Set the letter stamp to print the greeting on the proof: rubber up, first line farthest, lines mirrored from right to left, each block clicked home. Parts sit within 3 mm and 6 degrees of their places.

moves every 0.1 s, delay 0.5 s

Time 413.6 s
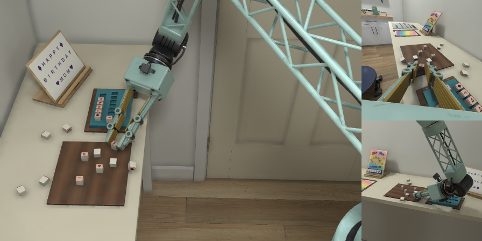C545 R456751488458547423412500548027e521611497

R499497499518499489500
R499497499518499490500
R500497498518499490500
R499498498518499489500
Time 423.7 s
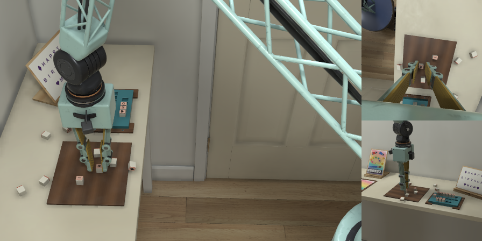C545 R446745461500600501400500502026e484552434

hold
hold
R500500500500500500483
hold
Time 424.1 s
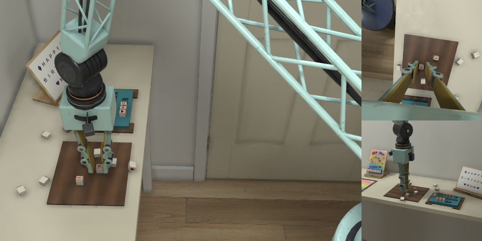C545 R447747461500600500400500501026e483553435

hold
hold
hold
hold
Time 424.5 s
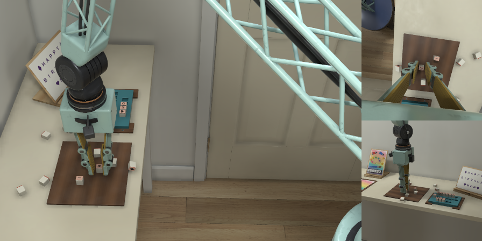C545 R447749461500600501400500501026e483555435

R500499500
R500493500
R500486502
R500480512
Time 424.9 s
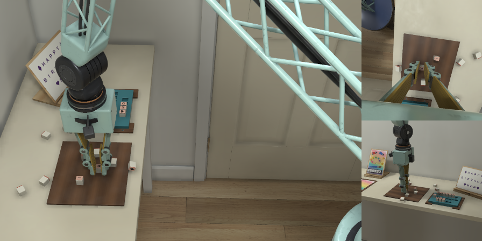C545 R447749461500600501400500501017e483555435

R501480525
R501487540
R501496550
R501501556500500500500
R502501556
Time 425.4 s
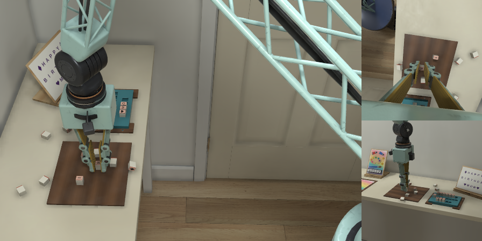C545 R446743463500600501400499501017e485551434

R502500556
R501501556
R502501556
R502501556
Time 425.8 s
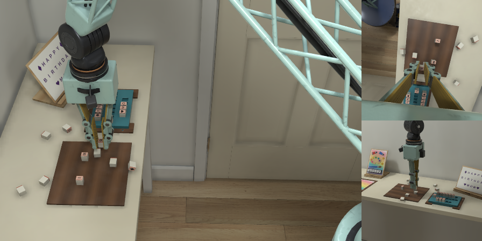C545 R447740483501600499400501501017e491553445

R502501555
R501501552
R501503538
R501505522
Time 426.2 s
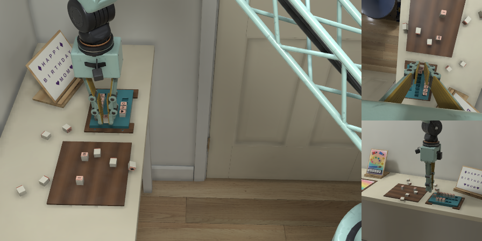C545 R448740503500600498400501501017e496559454

R500508509
R499510502
R499509499
R500506499
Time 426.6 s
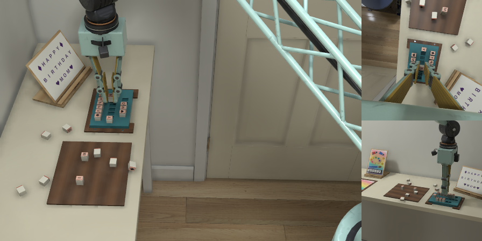C545 R449740526501600498400501501017e500568465

R500503499
R500503500
hold
hold
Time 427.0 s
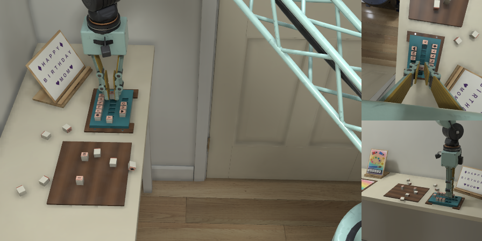C545 R449744530500600500400500501017e500573468

hold
R500501499500501500500
R500503499
R500504500500501500500
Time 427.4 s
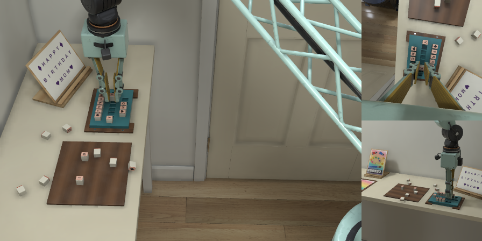C545 R449745530500600500400500501017e500573469

R499503501
R499502500
R500501498
R501501499
R502501500
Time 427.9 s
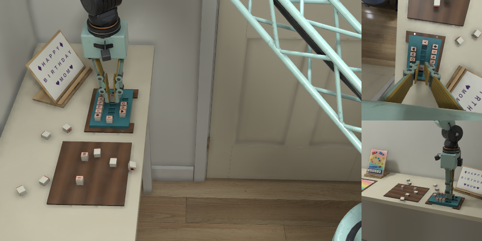C545 R449746530500600500400500502017e500574469

R501503501
R500505500
R500510500
R500512500
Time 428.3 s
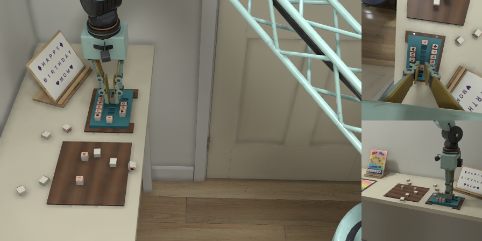C545 R448747529500600500400500502017e500574469

R500511500
hold
hold
R500507500
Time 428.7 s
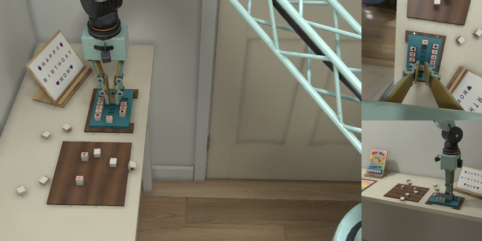C545 R449748530500600500400500502017e499575469

R500504500499500500510
R500503500499500500506
hold
R500502500
R500501500
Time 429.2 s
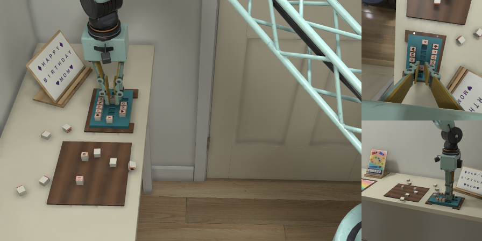C545 R449748530500600501400500502017e499575469

R500496500
R499490498
R498483489
R496481478
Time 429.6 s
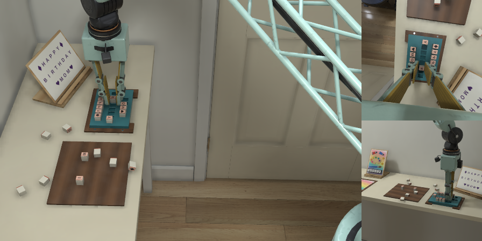C545 R449748530500600500400500502023e500575469

R493487464
R491495452
R490500447500499499500
R490500446500499499503
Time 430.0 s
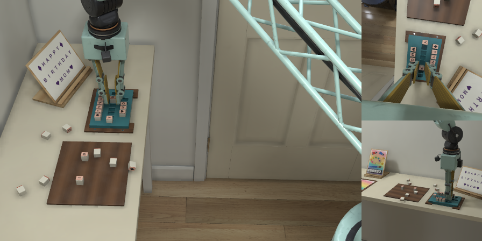C545 R449746529500600500400500502023e500574469

R490500446
R491500447
R491500447498500500500
R490499447
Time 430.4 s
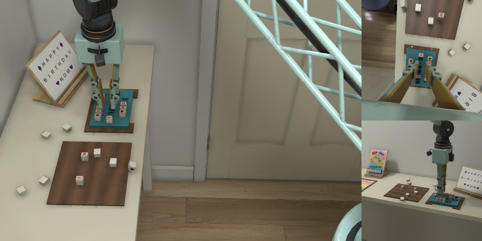C545 R446741515499600501400499502023e497565460

R490500447
R490500447
R490501448498499499500
R491502452
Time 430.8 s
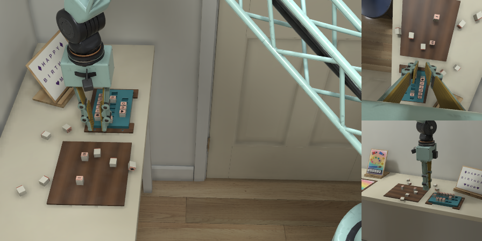C545 R441741489500600502400500501026e489556444

R494506467
R498509485
R500509497
R500507500
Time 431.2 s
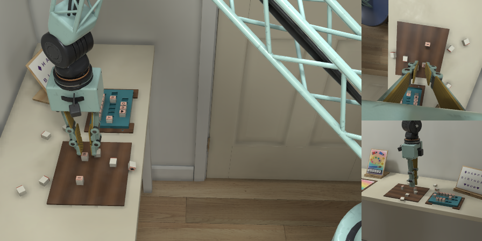C545 R437741469500600502400499501026e484553435

hold
hold
hold
hold
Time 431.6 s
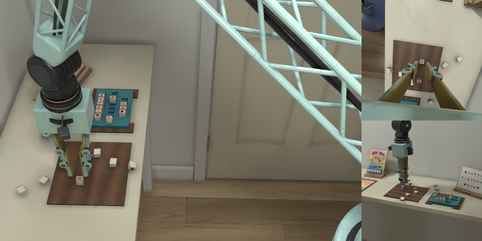C545 R435743455500600502400500501026e479552426

R500503500
R500507500500500501500
R500509500
R500508500
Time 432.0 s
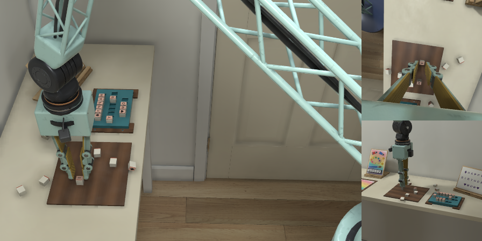C545 R435745454500600500400500501026e478554427

R500505500
R500503500
hold
R500501500500500500483
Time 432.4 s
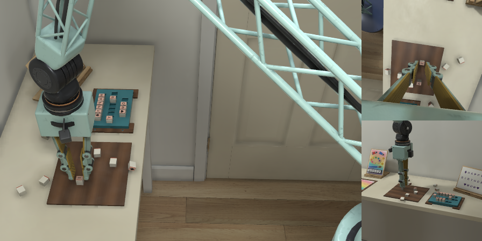C545 R435746454500600500400500501026e478555428

hold
hold
hold
R500499500
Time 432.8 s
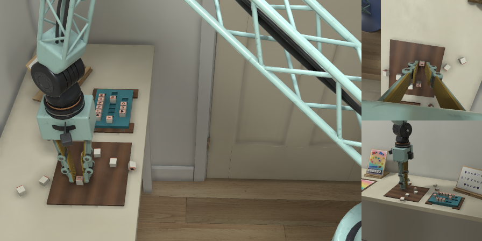C545 R435748455500600500400500501026e477557429

R500493500
R500487501
R502481509
R503479520
